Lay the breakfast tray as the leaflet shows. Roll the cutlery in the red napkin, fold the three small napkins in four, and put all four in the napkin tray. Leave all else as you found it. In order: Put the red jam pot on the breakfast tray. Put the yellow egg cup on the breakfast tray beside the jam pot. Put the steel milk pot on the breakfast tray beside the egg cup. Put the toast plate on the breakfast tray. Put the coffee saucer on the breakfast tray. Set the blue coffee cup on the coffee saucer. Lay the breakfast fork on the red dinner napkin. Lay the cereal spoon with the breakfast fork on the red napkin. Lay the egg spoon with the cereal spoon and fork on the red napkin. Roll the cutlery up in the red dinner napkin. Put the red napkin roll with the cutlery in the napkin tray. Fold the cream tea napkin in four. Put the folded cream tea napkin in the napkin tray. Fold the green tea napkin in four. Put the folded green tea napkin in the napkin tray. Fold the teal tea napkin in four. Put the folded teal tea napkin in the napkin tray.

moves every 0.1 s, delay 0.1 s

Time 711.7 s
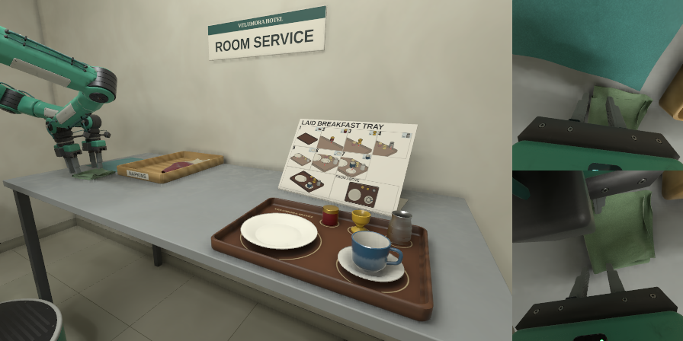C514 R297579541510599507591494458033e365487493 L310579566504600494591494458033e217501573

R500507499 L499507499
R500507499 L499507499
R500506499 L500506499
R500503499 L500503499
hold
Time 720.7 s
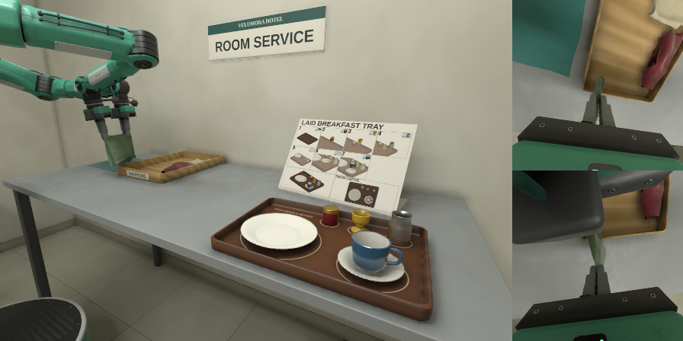C514 R341539535516599504590488458002e407459484 L354539559509599491590488458007e255485578

hold
hold
hold
hold
hold
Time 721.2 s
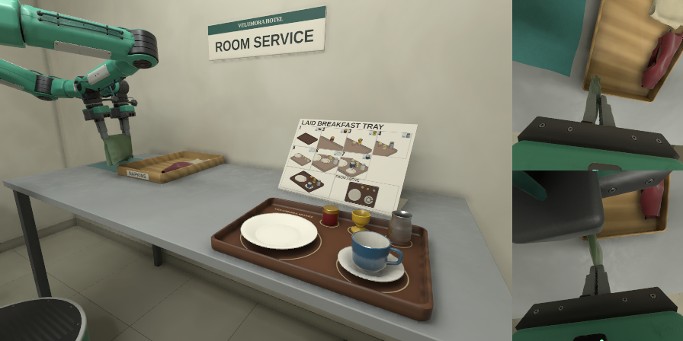C514 R340539535516599504590487458002e407459484 L353539559510599491590488459007e255485578

hold
hold
hold
hold
hold
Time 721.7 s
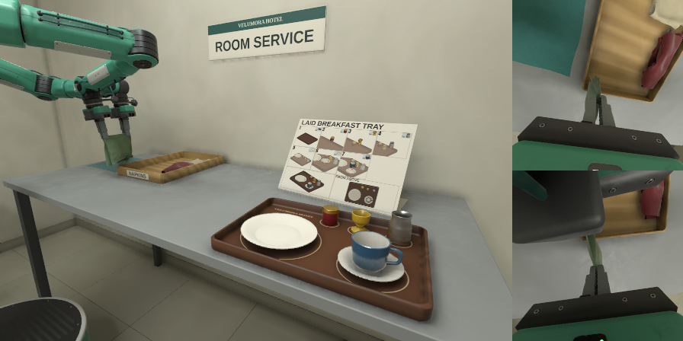C514 R340539534516599504590487458002e407459484 L353539559510599491590488459007e255485578

hold
R507499500500501499500 L507499500500501499500
R515499502499501498500 L515499502499501498500
R521500503499501498500 L522500502499501497500
R522500503499501497500 L524500502499502497500
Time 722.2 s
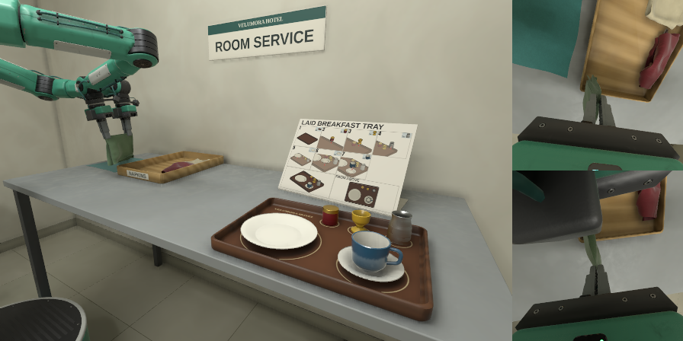C514 R345539535518598503589485457002e408458482 L359539560512599490589485458007e259485576

R523499503499502497500 L524500503499502497500
R522499503498502497500 L523499503499502497500
R521500503498502497500 L523500503499502496500
R522501504499502497500 L523500503499502496500
R521501503499502497500 L522501503499501497500
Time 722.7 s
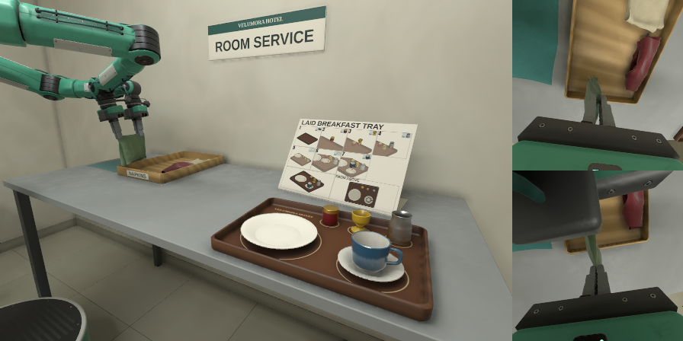C514 R357539537522598500587480455002e411456478 L370540561516598487587480455007e269484571

R520502503499502497500 L521502503499501497500
R518503503498501497500 L519503503499502497500
R517503503498501497500 L518503503499502497500
R516503503499502497500 L518503502499502497500
R517504503499502497500 L518504502499501497500
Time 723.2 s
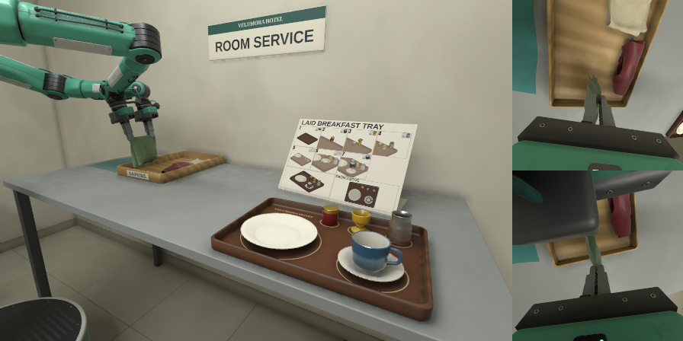C514 R367541539527596496585475453002e412456476 L382542563520597484584475453007e278484564

R517505502499502497500 L518504502499501497500
R516505502499502497500 L517504502499502496500
R514504502499501497500 L515504502
R510502502499501498500 L511503502500501498500
R505501501 L506501501
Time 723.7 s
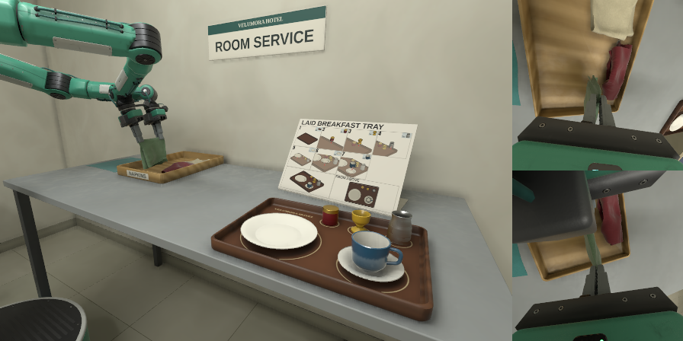C514 R377544541531595494582470451002e412456475 L392545564524595481582470451007e287483557

L501499500500500499500
hold
hold
hold
hold
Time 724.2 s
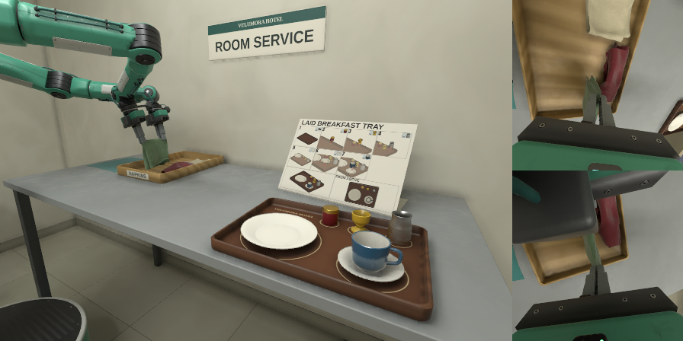C514 R377545541531595493582469451002e412457475 L393545564525595481581469451007e287483557

hold
hold
hold
hold
hold
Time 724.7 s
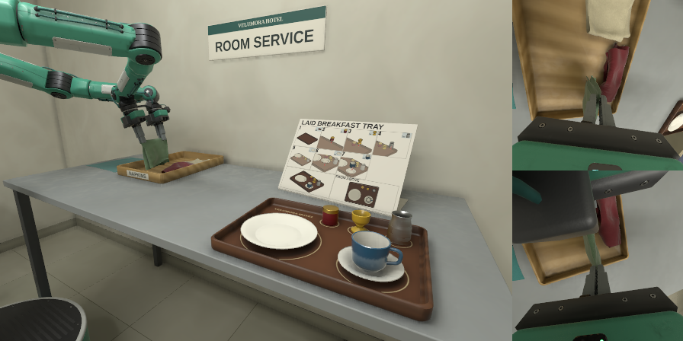C514 R377545541531595493582469451002e412457475 L393545564525595481582469451007e287483557

hold
hold
R499505498499500499500 L499505498500500499500
R500512497499500498500 L499512497499500498500
R500516496499500498500 L499516496499500498500
